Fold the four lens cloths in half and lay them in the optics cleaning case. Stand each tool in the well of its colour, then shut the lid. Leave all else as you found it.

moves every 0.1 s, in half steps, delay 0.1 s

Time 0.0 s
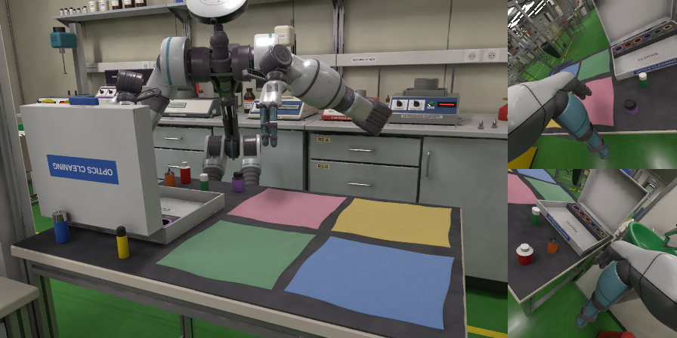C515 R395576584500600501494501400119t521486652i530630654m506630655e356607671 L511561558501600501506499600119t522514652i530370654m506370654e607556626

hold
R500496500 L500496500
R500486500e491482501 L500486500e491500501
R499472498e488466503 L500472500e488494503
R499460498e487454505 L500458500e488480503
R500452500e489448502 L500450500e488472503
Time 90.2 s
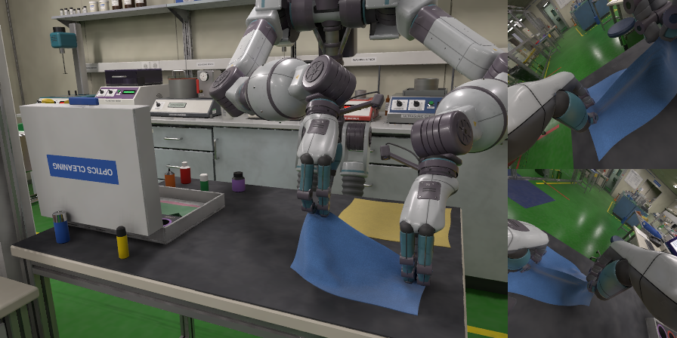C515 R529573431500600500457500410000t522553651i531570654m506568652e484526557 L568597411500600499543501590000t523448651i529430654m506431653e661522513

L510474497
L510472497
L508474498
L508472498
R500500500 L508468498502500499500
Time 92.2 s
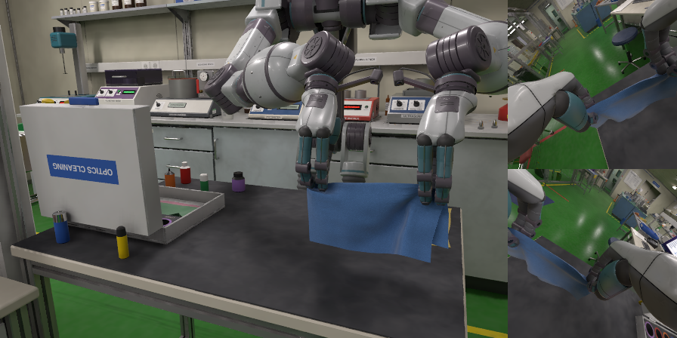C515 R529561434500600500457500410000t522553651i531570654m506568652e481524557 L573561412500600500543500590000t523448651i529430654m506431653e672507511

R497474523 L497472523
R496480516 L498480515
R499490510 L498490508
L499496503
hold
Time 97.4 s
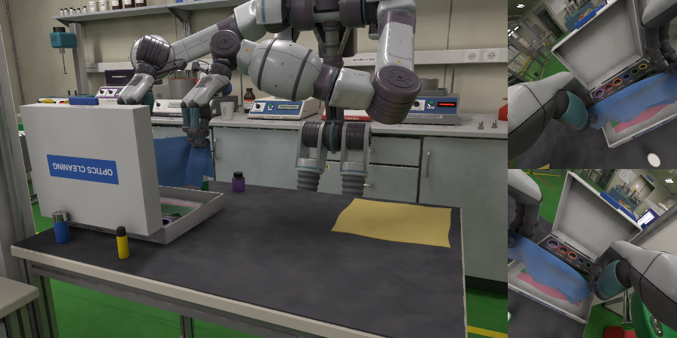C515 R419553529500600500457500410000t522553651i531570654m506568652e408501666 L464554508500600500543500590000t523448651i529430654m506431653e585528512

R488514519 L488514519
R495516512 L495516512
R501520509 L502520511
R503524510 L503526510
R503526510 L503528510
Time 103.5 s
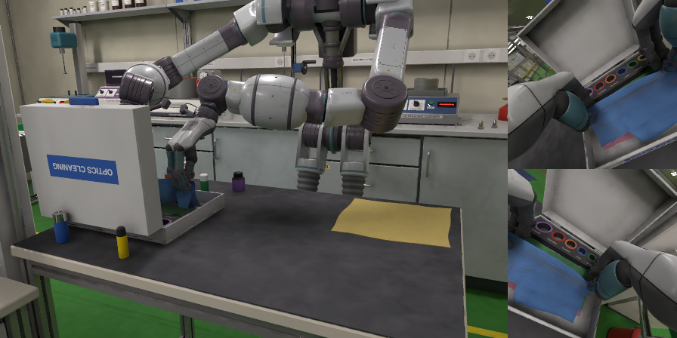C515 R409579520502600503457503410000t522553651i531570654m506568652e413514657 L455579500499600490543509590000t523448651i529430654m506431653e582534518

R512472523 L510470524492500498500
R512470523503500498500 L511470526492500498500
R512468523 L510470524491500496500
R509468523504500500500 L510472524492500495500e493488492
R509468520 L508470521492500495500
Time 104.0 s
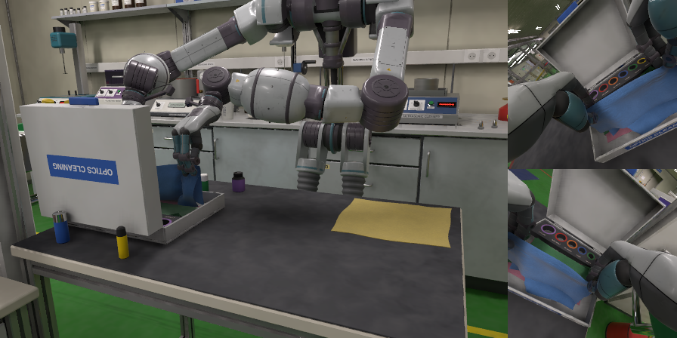C515 R412571526502600505457505410000t522553651i531570654m506568652e411509662 L458572506501599483543515589000t523448651i529430654m506431653e582534518

R507470517 L507472517494500494500
R505472513 L505474513497500495500
R504474511 L504474511499500494500
R504474511e492476510 L503472510498500492500
R503472510 L503472510498500492500
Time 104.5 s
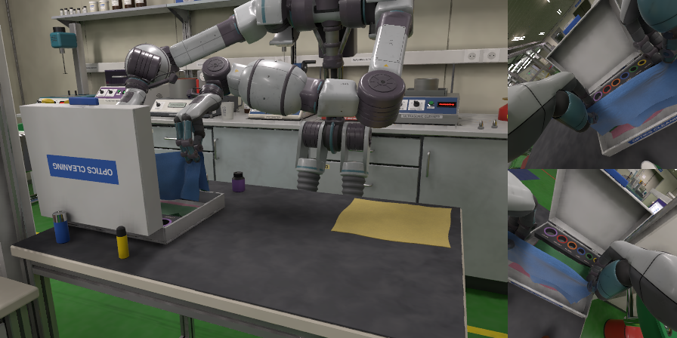C515 R414563531502600506457506410000t522553651i531570654m506568652e409504665 L460564510506597478544517588000t523448651i529430654m506431653e580531516

R505474509 L504474507496500493500
R504480507 L503478505496500493500
R501484506 L502484503
R499488503 L499490503500500496500
hold
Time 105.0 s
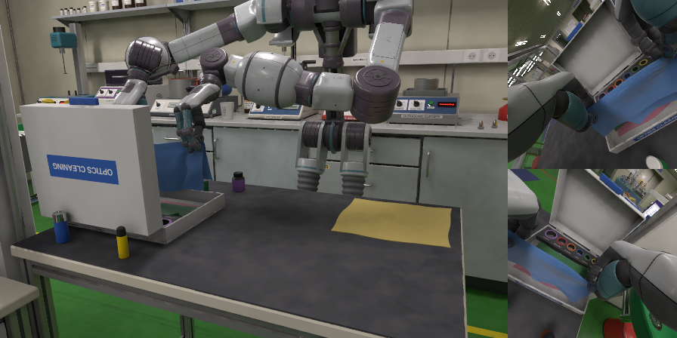C515 R415557533502600506457507410000t522553651i531570654m506568652e407499667 L461558512511596476545517588000t523448651i529430654m506431653e576528515

Ri498485494 L500498500
hold
hold
hold
hold
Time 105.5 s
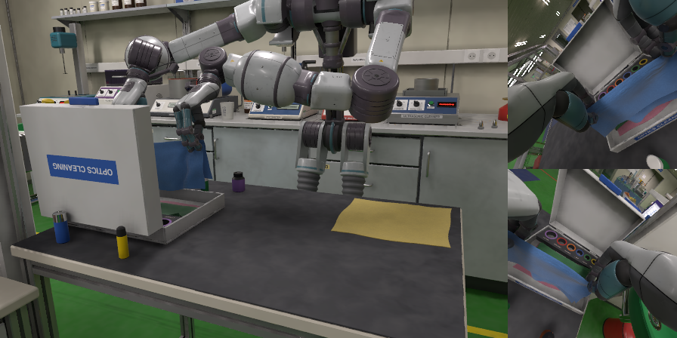C515 R415556533503600506457507410000t521553651i530570654m506568652e407499667 L461557512512596476545517588000t523448651i529430654m506431653e575528515

hold
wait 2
R498500492 L498500492e501492495
R493500483 L492500482e500490493
R486500469 L485502467e499488494
R479502457 L478504455e494488494
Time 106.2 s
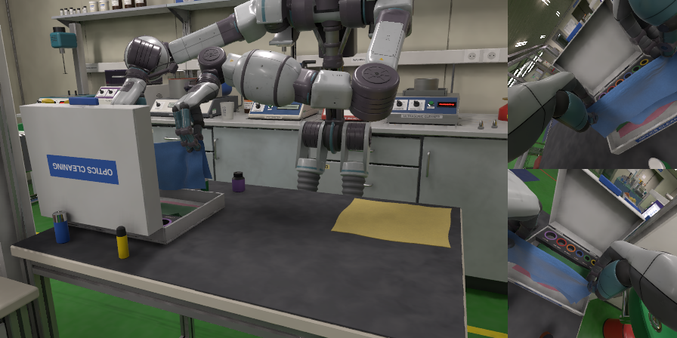C515 R414556531503600506457507410000t521553651i530570654m506568652e408500666 L460557510512596475545517588000t523448651i529430654m506431653e575526514

R474502444 L473502442e491484493
R470502437 L471502436e490484492
R467500433 L468500431e489482493
R467502433 L467502429e485480495
R469502435 L466502432499500503500e484480496
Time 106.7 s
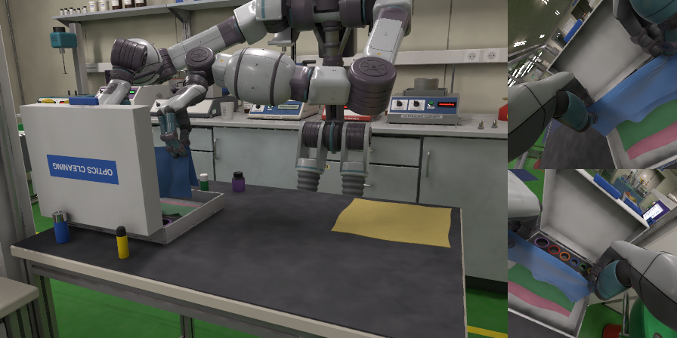C515 R407557516503600507457507410000t521553651i530570654m506568652e409507651 L453558495512596476545516588000t523448651i529430654m506431653e572522513

R472502440 L470504437e485484498
R477502449 L476504447e486488499
R481502456 L479504457e488488500
R484508465 L482506466
R486514473 L486512473
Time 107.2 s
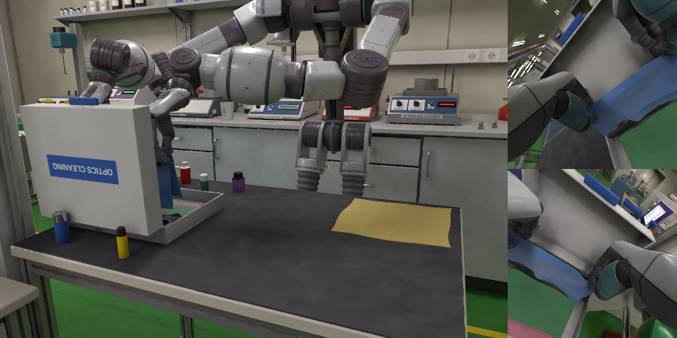C515 R400558501503600507457507410000t521553651i530570654m506568652e412511635 L446559479512596476545516588000t523448651i529430654m506431653e567517512

R492520482 L491518480
R494522490 L494522485
R499522498 L498522497
R503520505 L501520506
R506520515 L506520515
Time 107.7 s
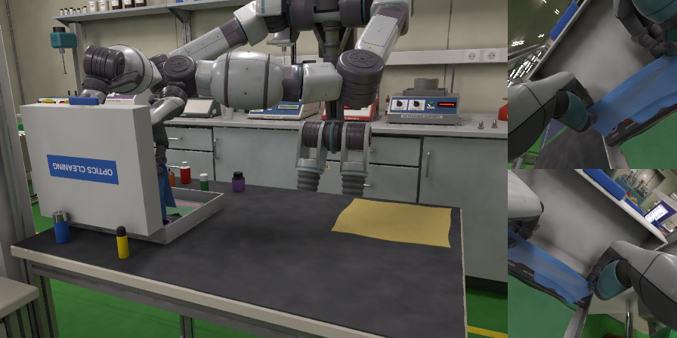C515 R398563496503600507457507410000t521553651i530570654m506568652e414513631 L443564475512596476545517588000t523448651i529430654m506431653e565518514

R509520520 L508520518
R510520522 L509520520
R510520522 L511520519
R508518521 L511520519
R509518520 L509518520
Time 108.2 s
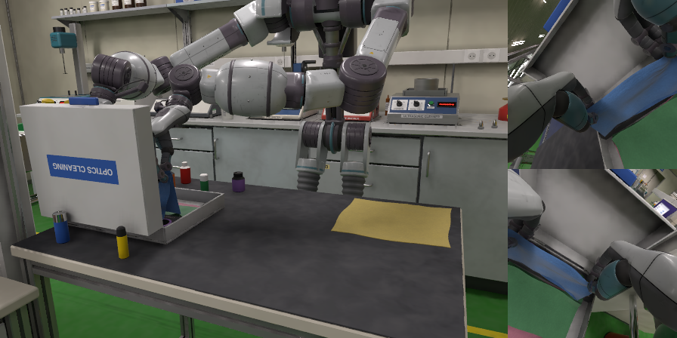C515 R400568501502600506457507410000t521553651i530570654m506568652e414515636 L445569479511596475545517588000t523448651i529430654m506431653e567522515

R509516520 L508516518e507506500
R508516521 L508516518
R509518523 L509514520
R510518522 L510514522
R510516522 L509514520
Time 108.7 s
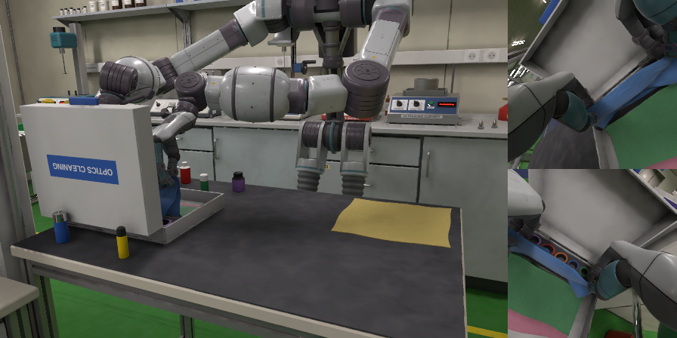C515 R403573507502600506457507410000t521553651i530570654m506568652e414516642 L448574485511596475545517588000t523448651i529430654m506431653e570525516

R510514522 L509514520
R509514520 L509516520
R508516521 L508514518
R510516522 L509514520
R510514522 L509514520
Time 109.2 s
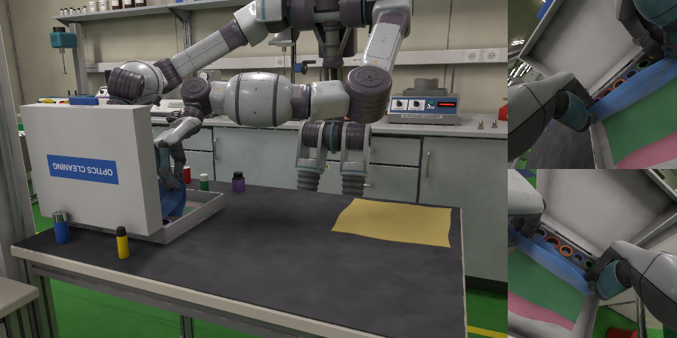C515 R405577513502600506457507410000t521553651i530570654m506568652e414516648 L450578490511596475545517588000t523448651i529430654m506431653e572528518

R510516522 L509514520e508506502
R509516520 L509514520
R509514523 L509512520
R509516523 L510516522
R509514520 L509512520
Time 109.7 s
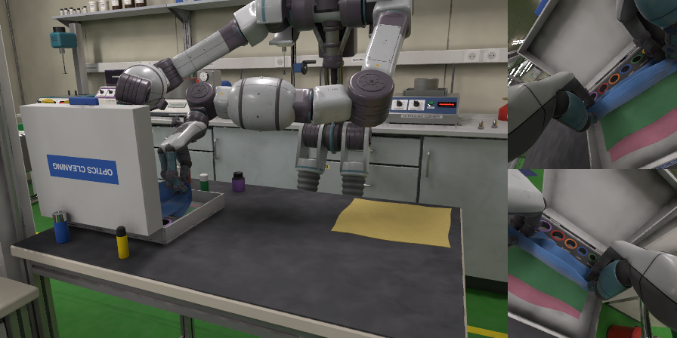C515 R408581518502600506457507410000t521553651i530570654m506568652e414516654 L453581495511596475545517588000t523448651i529430654m506431653e574531519

R509514520 L508512518
R509512520e496490516 L508512518
R508510518 L507510517
R508508518 L506508515
R508510518 L509508515
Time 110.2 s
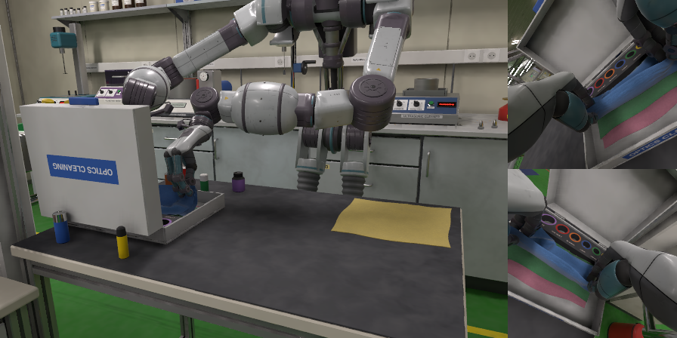C515 R411584524502600506457506410000t521553651i530570654m506568652e413515658 L455585501511596475545517588000t523448651i529430654m506431653e576534520

R507510517 L507508517
R507508517 L507508517e504502500
R507508517 L508508514
R506506515 L507506512
R503504510 L505504509
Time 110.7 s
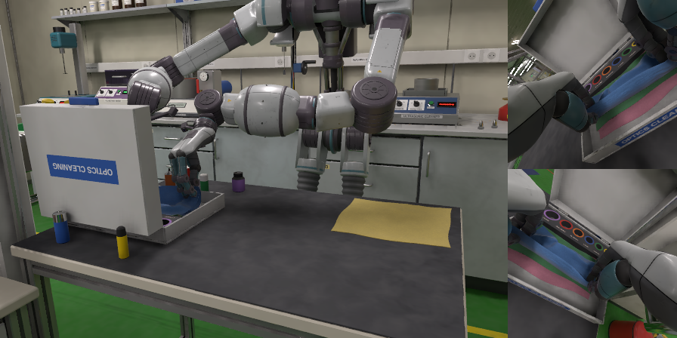C515 R413587528502600506457507410000t521553651i530570654m506568652e413514662 L457586505511596475545517588000t523448651i529430654m506431653e577535521

R501502506 L503502505
hold
hold
L500500500
hold
hold
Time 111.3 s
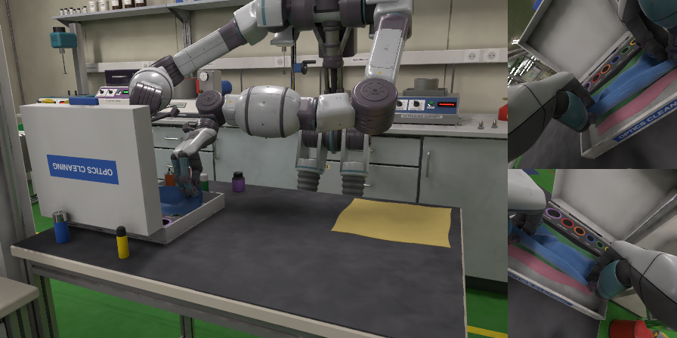C515 R413587530503600506457507410000t521553651i530570654m506568652e413513664 L458587506511596475545517588000t523448651i529430654m506431653e578536521

R498494497 L498492497
R497486490 L497484490501500502500
R492474482 L493474483502500503500
R488466477 L492468479502500503500
R488458472 L490460476502500503500
R488454472 L489456474503500505500e499478482
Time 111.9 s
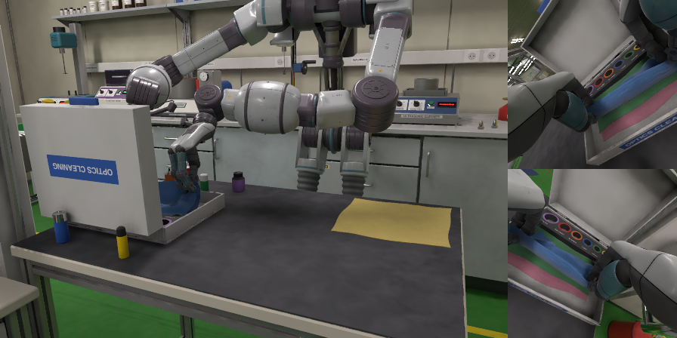C515 R412582526502600506457507410000t521553651i530570654m506568652e412513661 L457582503510597476545517588000t523448651i529430654m506431653e578534520

R487454475 L488454477501500506500e500478481
R488454477 L492454479501500506500e502482485
R493454481 L496456486504500507500e506488487
R495450484 L499452487505500509500e511488487
R501450486 L505450488503500510500e517490485
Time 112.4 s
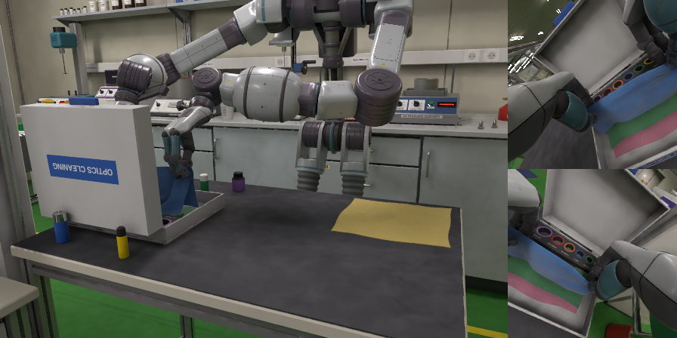C515 R409570520503600506457507410000t521553651i530570654m506568652e411511655 L454570498504598479544517588000t523448651i529430654m506431653e578530516

R505448485498500501500 L509450488504500511500e521490485
R507450484 L511452487506500510500
R509452483497500502500 L511454484505500509500
R510466482 L514468485504500507500
R514476480496500500500 L516480484501500506500
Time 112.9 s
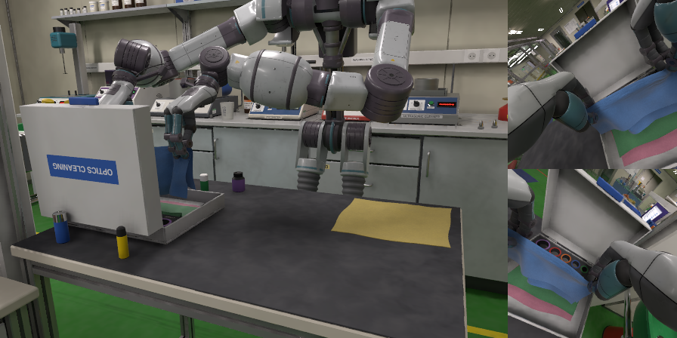C515 R410557516502600505457505410000t521553651i530570654m506568652e410509651 L455558495496598483543517589000t523448651i529430654m506431653e583527512

R522486478 L521486481
R530494475497500502500 L530492475
R544498469495500503500 L544498469e545494482
R558496464493500504500 L556498462e559492481
R571496458493500504500 L570498454e573494482
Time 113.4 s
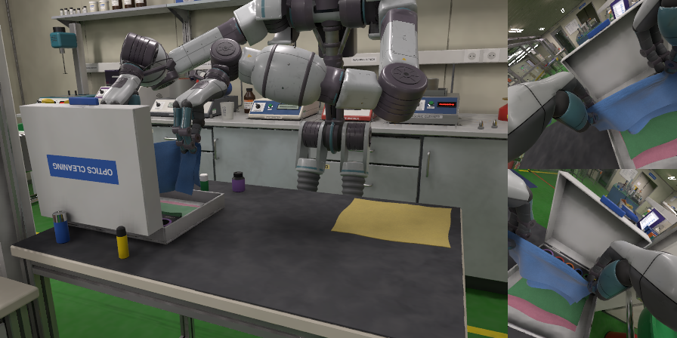C515 R417553509501600501457501410000t521553651i530570654m506568652e411512646 L463554489493598484542518589000t523448651i529430654m506431653e591526509

R579496453493500504500 L578496451e581494484
R587502451493500504500 L586500449500500500500e591496485
R591498449491500505500 L590498447498500501500e595492488
R592498448491500505500 L593500445e597488491
R593498445491498505500 L592498443e596484494
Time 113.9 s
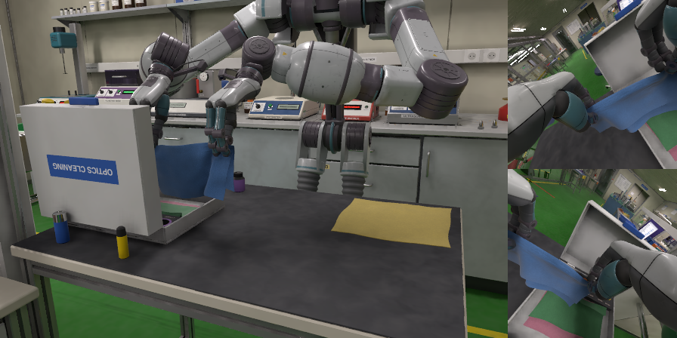C515 R438552496497600494457493410000t521553651i530570654m506568652e418521632 L484553475492598483542519589000t523448651i529430654m506431653e614525505

R591498446490498503500 L589498443498500501500e592484499
R588500448492500502500 L586500445e589484501
R579500449493500504500e538524438 L578502447e579482504
R571502451491500505500e538518443 L570500449498500501500e570482505
R561500450491500505500 L563500449e561482506
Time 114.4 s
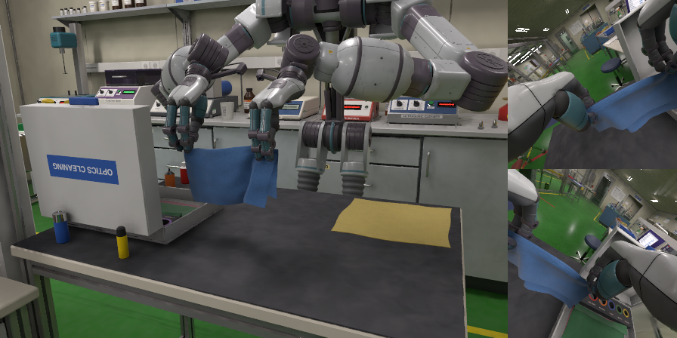C515 R462552481494599487458485410000t521553651i530570654m506568652e428529614 L507553460492598482542520588000t523448651i529430654m506431653e638520504

R557506450492500502500 L558504449497500502500e555484507
R555504447492500502500 L555504444
R554504442493500504500 L553504441495500503500
R552508439493500504500 L551508437495500503500
R548510436490500503500 L549510434493498504500
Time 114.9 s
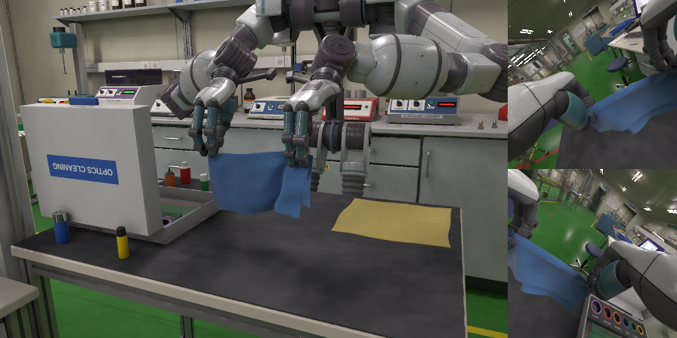C515 R477553467490597480458478412000t521553651i530570654m506568652e439533599 L523553446490597479542524588000t523448651i529430654m506431653e652516506

R542508433490500503500e540504451 L544508432493498504500e531488505
R537510434491500505500e540500451 L538510435492500502500e524486502
R529510434491500505500e541498455 L531510435492500502500
R523512437492500502500e538500459 L525512436493500504500
R515510440492500502500e532496465 L517510439493500504500
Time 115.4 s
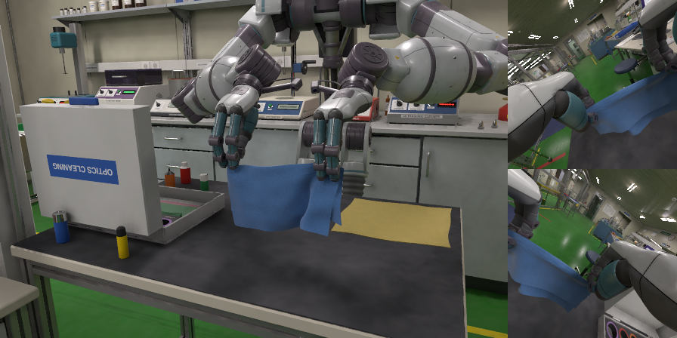C515 R488555449487595473459470414000t521553651i530570654m506568652e451534585 L534556428488595473541530586000t523448651i529430654m506431653e659513508

R509510441492500502500 L508510442495500503500
R497506437492500502500 L497506439493500504500
R487510435495500503500 L491510433493500504500
R482510427493500504500 L482512427494500501500
R477506418492500502500e527474456 L480506419494500501500
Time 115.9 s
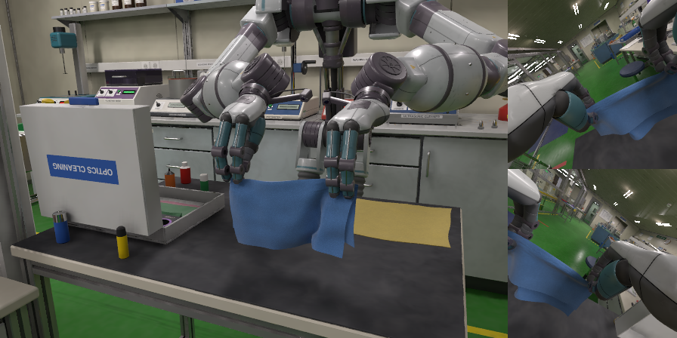C515 R490558432485594469460465415000t521553651i530570654m506568652e460532575 L535559411484593468540536585000t523448651i529430654m506431653e655514506

R473508416494500501500e528468453 L474504418493500504500e443496478
R473508419494498501500e533468453 L475508419493500504500e439496480
R475510426494498501500e535472456 L475508426494500501500e439498483
R476508435495500503500e535472461 L478508436494500501500e441498486
R480510451495500503500e528480469 L481510453e453500491
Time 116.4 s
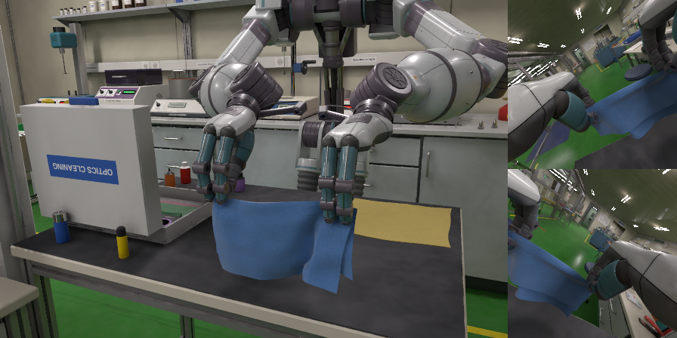C515 R484560410483592464461460417000t521553651i530570654m506568652e469524562 L529561389483592464539540583000t523448651i529430654m506431653e640513501

R486512469e521486481 L488512468497498502500e465502495
R491522485 L492520482
R494528494 L493526492
R495542499 L498540497
R497550499 L498548497
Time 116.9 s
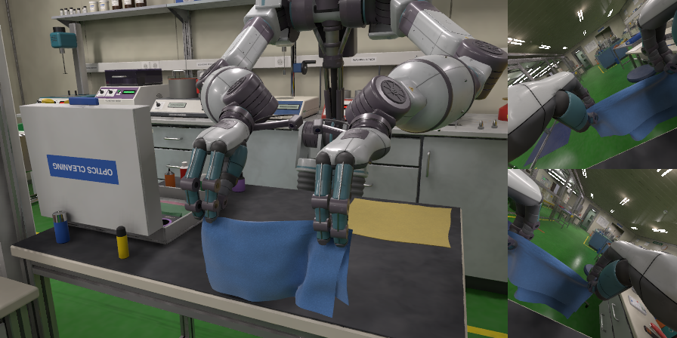C515 R481564402482591462462458418000t521553651i530570654m506568652e476521557 L526565381482591462539542582000t523448651i529430654m506431653e630514500

R501548497 L498550497
R499546498 L499548498
R499538498 L500538500
R500526500 L500524500
R500510500
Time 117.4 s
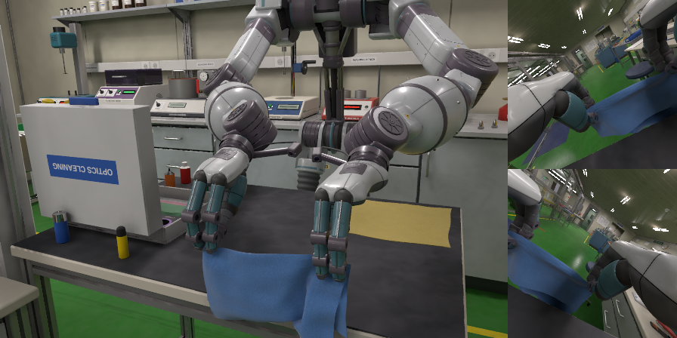C515 R481578401482591462462458418000t521553651i530570654m506568652e480524557 L526578380482591462538542582000t523448651i529430654m506431653e626519502

L500504500
hold
hold
R500502500
hold
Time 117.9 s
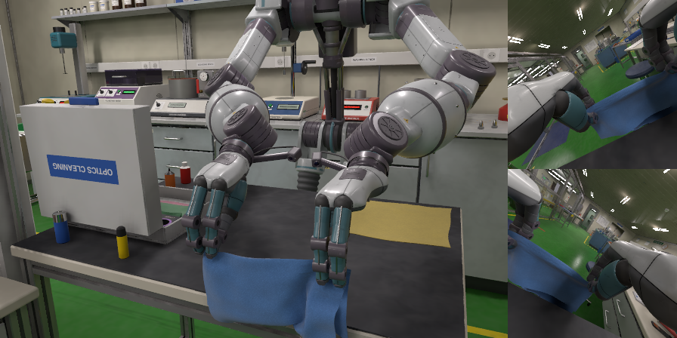C515 R481579401482591462462458418000t521553651i530570654m506568652e481524557 L526579380482591462538542582000t523448651i529430654m506431653e625520502

hold
hold
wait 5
R500508500 L501508502502500499500
R500520500503500498500 L501518502503500498500
R501532502507500496500 L501530502505500497500
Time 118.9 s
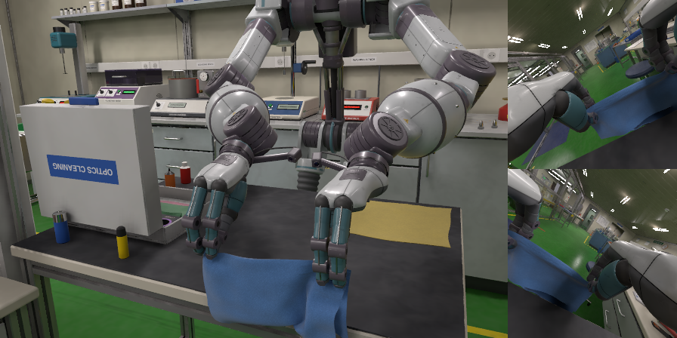C515 R481579401482591462462458418000t521553651i530570654m506568652e482524557 L526580380482591462538542582000t523448651i529430654m506431653e625520502

R500536500507500496500 L500536504508500498500e490492494
R499536503507500496500 L501534506510500497500e490490492
R502528503510500497500 L503524505509500495500e492492495
R503516505510500497500 L502514508507500496500e495492496
R504506507507500496500 L506508510508500498500e502490496
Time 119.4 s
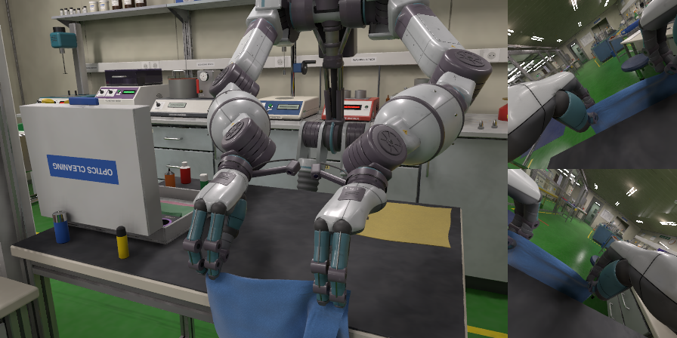C515 R481589402485594469460465415000t521553651i530570654m506568652e485524554 L527588382485594468540535585000t523448651i529430654m506431653e622519501

R505508513507500496500 L508506514508500498500
R507510519508500498500 L507506517509502495500
R508506521508502498500e483506510 L508504518509500495500
R509502520507500496500 L508502518508500498500
R512500523507500496500 L510502522508500498500
